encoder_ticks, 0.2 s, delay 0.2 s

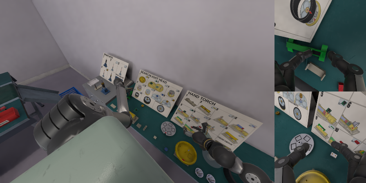R joints 39 44 -68 113 -27 -32 155, 535 -11 150, 50 59 -64, 75 -66 -1, 49, tips 0 -34 145, 23 103 129, 0 32 147, -23 100 131. L joints 25 5 60 78 9 -92 -37, 485 578 28, 31 -13 -94, -83 -52 -20, 33, tips 0 25 145, 23 -102 129, 0 -25 147, -23 -101 131. Torso joints 817. Base. Head 46 46. Camera 110 58 765, 48 50 -72, 72 -70 0
2495,2549,1279,3339,1743,1689,3812,49,0,-34,145,23,103,129,0,32,147,-23,100,131,2336,2110,2729,2935,2150,996,1627,33,0,25,145,23,-102,129,0,-25,147,-23,-101,131,817,0,0,2048,2568,2573

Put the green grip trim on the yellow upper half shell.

2495,2549,1279,3339,1743,1689,3812,49,0,-34,145,23,103,128,0,32,147,-23,103,129,2341,2122,2738,2920,2123,980,1593,13,0,21,144,23,-97,133,0,-19,146,-23,-99,133,817,0,0,2048,2568,2573
